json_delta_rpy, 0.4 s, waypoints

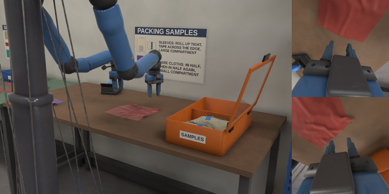R 596 -126 121, 9 6 -99, 84 -55 4, 41. L 577 121 122, 9 0 -100, -100 0 -9, 43. Base. Camera -800 -984 560, 81 53 -27, 55 -84 0

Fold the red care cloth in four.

{"right": {"position": {"x": -29.8, "y": -0.8, "z": 3.1}, "rotation": {"roll": -2.7, "pitch": 1.9, "yaw": 19.2}, "grip": 0.45}, "left": {"position": {"x": -31.4, "y": 3.5, "z": 1.0}, "rotation": {"roll": -0.2, "pitch": 2.3, "yaw": -0.1}}, "base": {"forward": 0.0, "left": 0.1, "turn_left": 0.0}}
